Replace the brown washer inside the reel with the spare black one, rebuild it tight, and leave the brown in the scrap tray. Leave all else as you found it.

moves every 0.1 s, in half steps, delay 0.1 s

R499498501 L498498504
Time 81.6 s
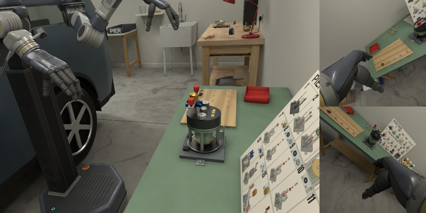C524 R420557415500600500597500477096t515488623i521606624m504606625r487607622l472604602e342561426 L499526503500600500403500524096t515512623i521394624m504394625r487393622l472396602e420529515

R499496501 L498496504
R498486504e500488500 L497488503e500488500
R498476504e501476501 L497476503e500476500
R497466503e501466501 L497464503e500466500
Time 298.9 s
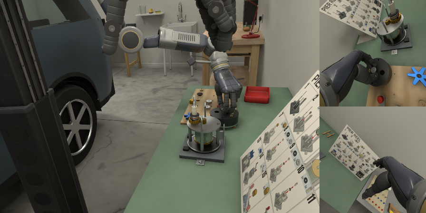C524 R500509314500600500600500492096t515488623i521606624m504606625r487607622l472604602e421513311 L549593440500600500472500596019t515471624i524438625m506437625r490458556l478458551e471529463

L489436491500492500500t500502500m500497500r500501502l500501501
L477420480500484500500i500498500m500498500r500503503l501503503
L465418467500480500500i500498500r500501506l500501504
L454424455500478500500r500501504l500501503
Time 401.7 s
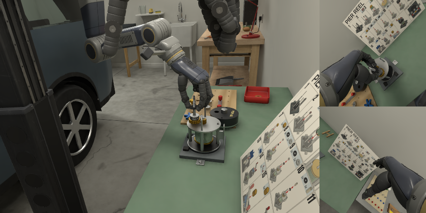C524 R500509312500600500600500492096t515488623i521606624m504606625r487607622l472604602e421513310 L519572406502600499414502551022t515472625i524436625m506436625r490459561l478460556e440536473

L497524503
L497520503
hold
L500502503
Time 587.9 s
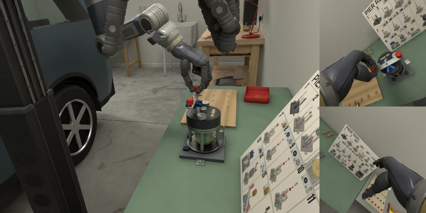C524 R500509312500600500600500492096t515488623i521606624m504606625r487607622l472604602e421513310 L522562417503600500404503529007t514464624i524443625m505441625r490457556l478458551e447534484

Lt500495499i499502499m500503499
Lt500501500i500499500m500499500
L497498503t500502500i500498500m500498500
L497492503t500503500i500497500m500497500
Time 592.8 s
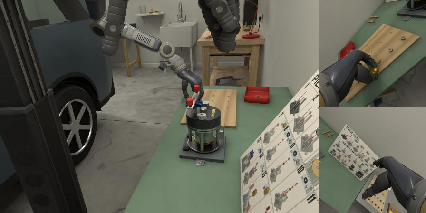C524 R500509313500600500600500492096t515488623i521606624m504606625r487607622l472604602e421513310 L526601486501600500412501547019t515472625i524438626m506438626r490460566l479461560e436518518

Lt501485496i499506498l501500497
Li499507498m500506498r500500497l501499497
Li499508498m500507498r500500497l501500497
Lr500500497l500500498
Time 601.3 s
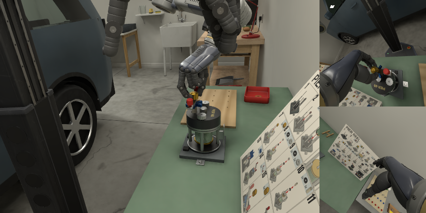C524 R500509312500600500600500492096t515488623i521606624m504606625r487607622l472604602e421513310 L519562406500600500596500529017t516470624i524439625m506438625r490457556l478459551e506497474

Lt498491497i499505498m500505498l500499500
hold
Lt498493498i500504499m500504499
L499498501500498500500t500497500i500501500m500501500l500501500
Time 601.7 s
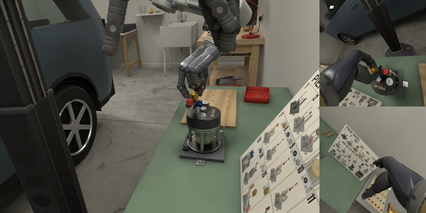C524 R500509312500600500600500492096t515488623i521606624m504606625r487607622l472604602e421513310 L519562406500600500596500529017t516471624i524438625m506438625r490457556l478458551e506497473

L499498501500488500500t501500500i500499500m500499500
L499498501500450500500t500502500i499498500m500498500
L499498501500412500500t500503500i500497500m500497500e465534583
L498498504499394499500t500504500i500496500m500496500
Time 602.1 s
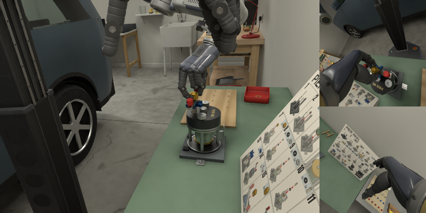C524 R500509312500600500600500492096t515488623i521606624m504606625r487607622l472604602e421513310 L519562406500600501580499560022t516473624i524436626m506435626r490457556l478459551e502501483

L497498506499390499500t500502500
L496498504500392500500i500497500m500498500r500500501l501500501e434538573
L496498501500396500500r500502502l501501502
L496500498500398500500t499500500r500501504l501501503
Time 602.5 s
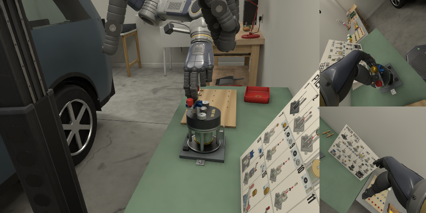C524 R500508313500600500600500492096t515488623i521606624m504606625r487607622l472604602e421513310 L519561407501600501521499598028t516475624i524432626m506432626r490457556l478459551e491509497

L497500497499400501500r500502506
L499498499499400499500r500501505l500501505
L499498501499400499500r500500504
L500498503500396500500r500500502l500501504
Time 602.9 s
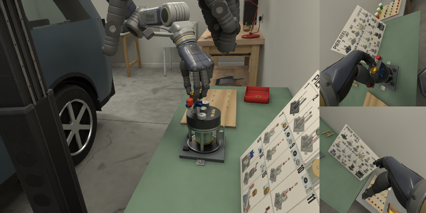C524 R500509312500600500600500492096t515488623i521606624m504606625r487607622l472604602e421513310 L519561406500600500448500586028t515475624i524432626m506432626r490459562l478461556e476519500

L500498503500392500500r500500502
L500500503503392500500l501500502e472538415
L498502504503392500500r500500502
L498504504503392500500r500501501e549494426
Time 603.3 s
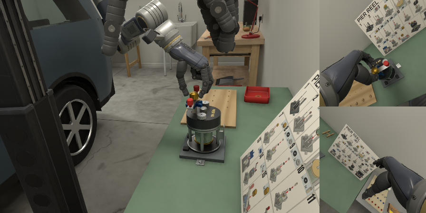C524 R500509312500600500600500492096t515488623i521606624m504606625r487607622l472604602e421513310 L519561406500600499401500513028t515475624i524432626m506432626r490459565l479461559e464532480

L498504504503392500500r500501501
L498498504503412500500
L496498501503454500500
L496498501
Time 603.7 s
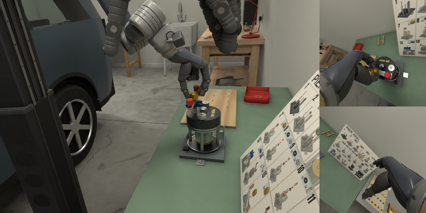C524 R501509312500600500600500492096t515488623i521606624m504606625r487607622l472604602e421513310 L519561406500600500410500456028t515475624i524432626m506432626r490460566l479461560e472529469

L496498504500498500500
hold
hold
hold
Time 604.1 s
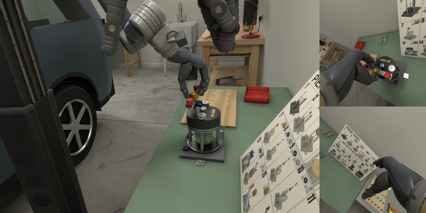C524 R500509312500600500600500492096t515488623i521606624m504606625r487607622l472604602e421513310 L519561406500600500411500454028t515475624i524432626m506432626r490460566l479461560e473529467

L500500500
L500502503
hold
hold
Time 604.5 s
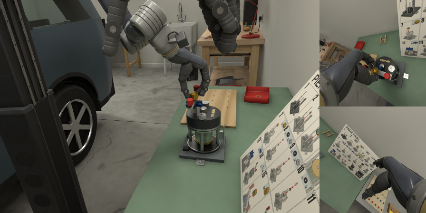C524 R500509312500600500600500492096t515488623i521606624m504606625r487607622l472604602e421513310 L519561406500600500411500454028t515475624i524432626m506432626r490460566l479461560e473529467

hold
hold
L499500501t500496500i500504500m500504500
Lt500495500i500506500m500506500
L499500501t500495500i500506500m500506500
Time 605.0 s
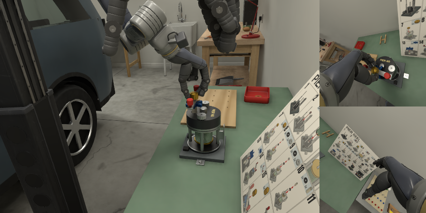C524 R500509312500600500600500492096t515488623i521606624m504606625r487607622l472604602e421513310 L519561406500600500411500454024t515473624i524434626m506434626r490460566l479461560e473529467

Lt499500500i500506500m500506500
L497500503t500501500i500506500m500501500
Li500506500m500501499
Lt501495499i499502499m500504498
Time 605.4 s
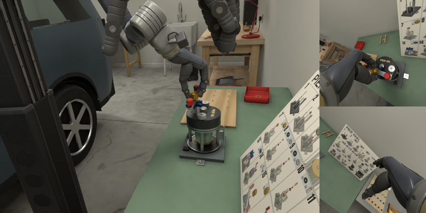C524 R500509312500600500600500492096t515488623i521606624m504606625r487607622l472604602e421513310 L519561406500600500411500454020t515473625i524440626m507438626r490460566l479461560e473529467

L496500501500508500500t501489497i499504498m500507497r500500498l500500498
L496500501500546500500t501484496i498506497m499509497r500500497e481508539
L497500503500586500500t501485496i498507497l501500497
L496500504500604500500r500500497e438518575
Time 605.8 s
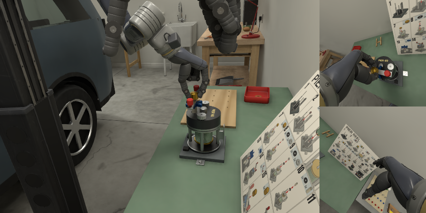C524 R500509312500600500600500492096t515488623i521606624m504606625r487607622l472604602e421513310 L519562406500600500403500476016t516471624i524440626m506439626r490460564l479461558e472530471

L497500503500606500500r500500497l501499497
L497498503500608500500t499486496i499508498r500500497e480492570
L497498503500610500500r500500497l500500498
L498500504499608501500t498486496r500500497l500500498
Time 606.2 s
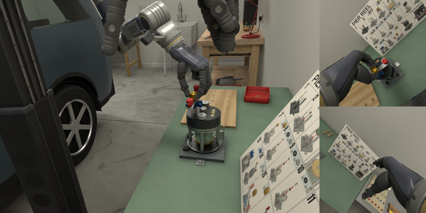C524 R500509312500600500600500492096t515488623i521606624m504606625r487607622l472604602e421513310 L519562406500600501415500553016t516470624i523439626m506439626r490460560l479460555e462531486

L498502504499604501500
L498502504500600500500i499508497r500499498l500499498
L500500506500600500500
L501500504500602503500
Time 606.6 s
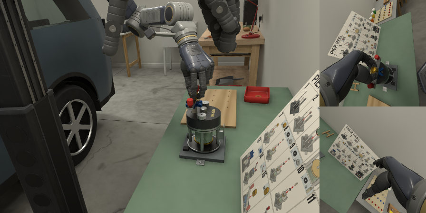C524 R500509312500600500600500492096t515488623i521606624m504606625r487607622l472604602e421513310 L518562406501600501477499597016t515470624i524440626m506439626r491459558l479460552e477518500

L501500504500604503500r499499499l500499499
L501500504500606500500
L501500504500608500500
L501500501501610501500t498487496r500499499e568450406
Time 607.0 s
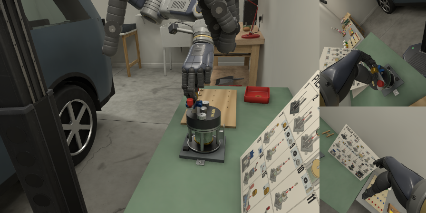C524 R500509312500600500600500492096t515488623i521606624m504606625r487607622l472604602e421513310 L518562406501600500552499585016t515470624i524440625m506439626r490459557l478459551e494507494

L501500501501612501500
L501498501501590501500
L500498500501546501500
L500498500500514500500
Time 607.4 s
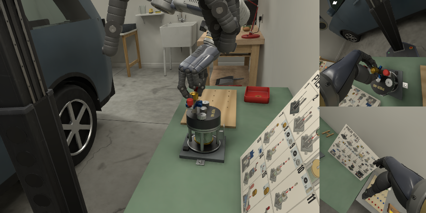C524 R500509312500600500600500492096t515488623i521606624m504606625r487607622l472604602e421513310 L519562406500600500595500531016t515470624i524440625m506439626r490458556l478459551e505498475

hold
hold
L500496500500498500500t499492498i499504499m500505498
L500496500500488500500t500499500i500501500m500501500
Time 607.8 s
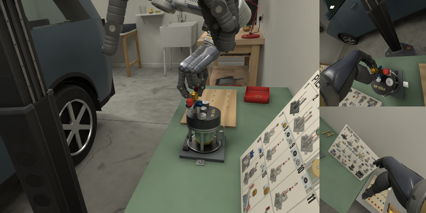C524 R500509313500600500600500492096t515488623i521606624m504606625r487607622l472604602e421513310 L519562406500600500596500529016t515470624i524440625m506439626r490458556l478459551e506497473

L500496500501450499500t500501500i500499500m500499500e488512546
L500496500501412499500t500503500i500498500m500498500
L500496503500392500500t500504500i500497500m500497500e450540594
L498498504499390501500t500505500i499494500m500494500r500501502l500501501
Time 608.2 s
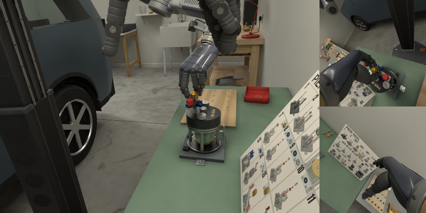C524 R500509312500600500600500492096t515488623i521606624m504606625r487607622l472604602e421513310 L519562406501600501573499568021t515473624i525437626m506437626r490458556l478459551e502501483

L497498503499392499500t500502500i499494499m500495499r500501504
L497498500499394499500l500502505e435536559
L497498500499398501500t500499500i500499500r500501506l500501504
L497498500499404501500r500501505
